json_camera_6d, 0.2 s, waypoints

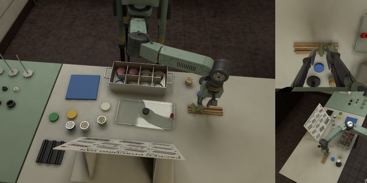R 316 60 1024, -1 57 82, -100 -8 5, 33. Base. Camera 933, 0 -57 -82
{"arm": {"position": [0.316, 0.060, 1.024], "rotation": [-0.090, 0.817, -0.569, -0.996, -0.078, 0.047], "gripper": 0.033}, "base": [0.000, 0.000, 0.000]}

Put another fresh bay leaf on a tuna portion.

{"arm": {"position": [0.316, 0.061, 1.026], "rotation": [-0.089, 0.817, -0.569, -0.996, -0.077, 0.046], "gripper": 0.033}, "base": [0.000, 0.000, 0.000]}
